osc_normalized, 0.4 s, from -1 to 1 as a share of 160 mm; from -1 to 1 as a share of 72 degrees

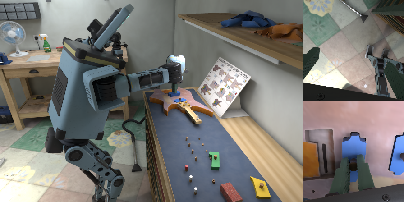R 584 -54 87, 2 0 -100, 1 -100 0, 13. L 374 415 191, 1 0 -100, -2 -100 0, 110. Base. Camera -233 -1136 711, 45 77 -46, 86 -51 -2

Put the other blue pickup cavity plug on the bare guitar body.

[0.002, 0.003, -0.046, 0.000, 0.000, 0.000, 0.99, 0.000, 0.000, 0.000, 0.000, 0.000, 0.000, -1.00, 0.000, 0.000, 0.000]
